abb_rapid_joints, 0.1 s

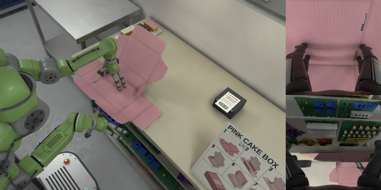R joints -13 -63 49 108 9 -61 -63, 391 -156 887, 66 4 -75, -7 100 -1, 126, tips 19 -101 127, 18 101 130, -18 101 130, -18 -103 129. L joints -16 16 34 55 48 -132 -22, 563 60 894, 1 0 -100, -6 100 0, 126, tips 19 75 146, 18 -74 146, -18 -74 147, -18 75 146. Torso joints 756. Base. Camera 64 -734 1958, 41 45 -79, 75 -66 2
T_ROB_R: MoveAbsJ [-12.5,-62.9,48.6,107.5,8.8,-61.4,-62.6], vmax, fine, tool0;
T_ROB_R: g_MoveTo 126.1;
T_ROB_R: Set_thumb [18.6,-101.3,126.9];
T_ROB_R: Set_index [18.4,100.7,129.7];
T_ROB_R: Set_middle [-18.4,100.8,129.7];
T_ROB_R: Set_ring [-18.4,-102.8,128.8];
T_ROB_L: MoveAbsJ [-15.9,16.0,33.9,55.3,48.4,-132.2,-22.0], vmax, fine, tool0;
T_ROB_L: g_MoveTo 126.1;
T_ROB_L: Set_thumb [18.7,74.9,146.5];
T_ROB_L: Set_index [18.4,-74.2,146.4];
T_ROB_L: Set_middle [-18.4,-74.1,147.0];
T_ROB_L: Set_ring [-18.4,74.8,146.1];
Set_torso [756.2];
Set_base [0.0,0.0,0.0];

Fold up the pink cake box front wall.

T_ROB_R: MoveAbsJ [-10.7,-59.9,55.9,105.1,16.1,-74.6,-61.0], vmax, fine, tool0;
T_ROB_R: Set_thumb [18.6,-101.7,126.7];
T_ROB_R: Set_index [18.4,103.0,128.4];
T_ROB_R: Set_middle [-18.4,103.8,127.7];
T_ROB_R: Set_ring [-18.4,-102.5,129.0];
T_ROB_L: MoveAbsJ [-15.9,16.2,32.2,55.1,47.3,-130.4,-23.4], vmax, fine, tool0;
T_ROB_L: Set_thumb [18.6,72.0,147.9];
T_ROB_L: Set_index [18.4,-74.0,146.6];
T_ROB_L: Set_middle [-18.4,-73.8,147.3];
T_ROB_L: Set_ring [-18.4,71.9,148.0];
Set_base [0.1,-0.1,0.0];
